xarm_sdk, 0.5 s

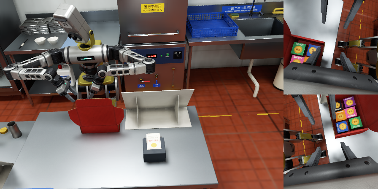R 332 -72 955, 1 50 -87, 100 -2 0, 63. L 328 35 954, -1 -50 -87, -100 2 0, 63. Base. Camera 1526 370 1867, -79 0 -61, 3 100 -5
right.set_servo_cartesian([331.9, -72.0, 954.6, -180.0, -30.1, 88.7])
right.set_gripper_position(491)
left.set_servo_cartesian([327.9, 34.9, 953.9, -179.9, -29.8, -91.2])
left.set_gripper_position(491)
base.move(0.0, 0.0, 0.0)

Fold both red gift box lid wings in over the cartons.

right.set_servo_cartesian([331.9, -72.0, 942.6, -180.0, -30.1, 88.7])
left.set_servo_cartesian([328.0, 35.1, 941.4, -179.8, -29.8, -91.2])
